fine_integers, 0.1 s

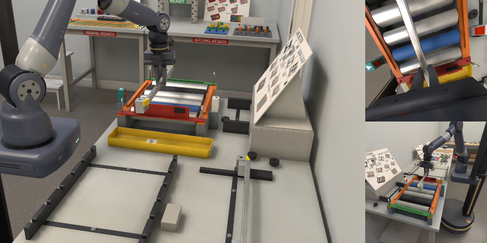R 394 387 187, 6 -1 -100, 100 -1 6, 15. Base. Camera 701 -983 666, -14 90 -42, 98 17 3
39407,38741,18724,21990,21758,603,1464,0,0,0

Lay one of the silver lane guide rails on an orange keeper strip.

35885,43026,18827,22015,22006,389,0,-2,2,0
